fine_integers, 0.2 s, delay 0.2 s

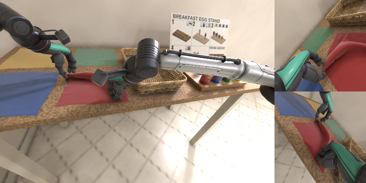R 546 -73 815, 0 -1 -100, 93 37 0, 0, tips 16 50 122, 24 55 125, 5 42 122, -11 43 56, -22 42 51. L 706 102 839, 0 0 -100, -93 37 0, 27, tips 15 -26 125, 24 -68 125, 6 -68 125, -10 -41 64, -22 -39 58. Base. Head -18 20. Camera 250 -29 1107, 71 -29 -65, -29 -95 11
54637,-7329,81505,17596,25992,-70,0,1629,5022,12192,2394,5518,12550,501,4226,12158,-1056,4294,5598,-2223,4227,5130,70621,10174,83921,-17596,26023,-31,2704,1477,-2584,12472,2360,-6783,12480,635,-6793,12517,-989,-4055,6417,-2181,-3948,5812,0,0,0,-3144,3506

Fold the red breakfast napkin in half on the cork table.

54582,-7362,81355,17597,26008,-123,0,1852,6830,11209,2072,4164,11985,524,3774,11807,-1077,4323,5579,-2179,4171,5210,71057,10180,83914,-17598,26021,-29,2654,1476,-2519,12389,2361,-6690,12579,643,-6724,12538,-988,-4058,6492,-2124,-3939,5975,6,6,0,-3140,3505
